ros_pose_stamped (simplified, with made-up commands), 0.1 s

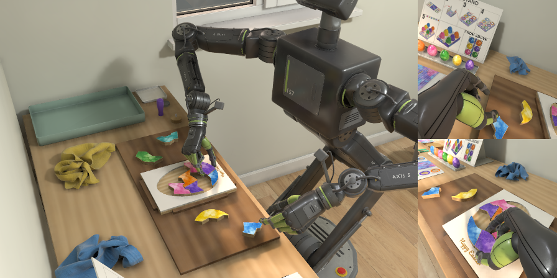R 399 -72 41, -19 50 -84, 94 35 -1, 26, tips 15 18 124, 15 75 126, 6 45 63, -10 42 56, -22 42 51. L 430 262 132, 32 -72 -61, -91 -41 1, 20, tips 15 -22 124, 15 -72 125, 6 -43 74, -10 -40 66, -22 -39 59. Base. Camera 1010 867 953, -45 -68 -58, -84 55 0
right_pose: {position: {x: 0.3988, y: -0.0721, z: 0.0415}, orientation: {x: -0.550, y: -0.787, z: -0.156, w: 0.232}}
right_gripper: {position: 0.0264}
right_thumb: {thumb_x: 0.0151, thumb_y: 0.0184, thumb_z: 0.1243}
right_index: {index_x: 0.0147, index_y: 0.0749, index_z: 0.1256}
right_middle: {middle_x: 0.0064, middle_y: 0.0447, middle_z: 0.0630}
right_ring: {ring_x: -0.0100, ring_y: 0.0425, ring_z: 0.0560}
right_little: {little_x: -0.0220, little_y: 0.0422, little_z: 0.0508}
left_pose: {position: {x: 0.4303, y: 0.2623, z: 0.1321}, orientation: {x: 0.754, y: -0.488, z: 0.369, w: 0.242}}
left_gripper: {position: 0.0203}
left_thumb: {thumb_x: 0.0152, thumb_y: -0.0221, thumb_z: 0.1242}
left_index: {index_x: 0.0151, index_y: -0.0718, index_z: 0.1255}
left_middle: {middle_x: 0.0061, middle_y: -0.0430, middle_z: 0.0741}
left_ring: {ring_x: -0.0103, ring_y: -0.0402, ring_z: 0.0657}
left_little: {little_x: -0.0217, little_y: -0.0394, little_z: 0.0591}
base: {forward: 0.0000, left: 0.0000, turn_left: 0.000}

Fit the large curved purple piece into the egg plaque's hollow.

right_pose: {position: {x: 0.3988, y: -0.0722, z: 0.0414}, orientation: {x: -0.550, y: -0.787, z: -0.156, w: 0.231}}
right_gripper: {position: 0.0311}
right_thumb: {thumb_x: 0.0152, thumb_y: 0.0144, thumb_z: 0.1242}
right_index: {index_x: 0.0147, index_y: 0.0785, index_z: 0.1255}
right_ring: {ring_x: -0.0104, ring_y: 0.0420, ring_z: 0.0566}
right_little: {little_x: -0.0216, little_y: 0.0422, little_z: 0.0507}
left_pose: {position: {x: 0.4303, y: 0.2622, z: 0.1321}, orientation: {x: 0.754, y: -0.488, z: 0.368, w: 0.242}}
left_thumb: {thumb_x: 0.0153, thumb_y: -0.0220, thumb_z: 0.1243}
left_index: {index_x: 0.0150, index_y: -0.0713, index_z: 0.1254}
left_middle: {middle_x: 0.0060, middle_y: -0.0432, middle_z: 0.0744}
left_ring: {ring_x: -0.0104, ring_y: -0.0404, ring_z: 0.0658}
left_little: {little_x: -0.0214, little_y: -0.0393, little_z: 0.0591}
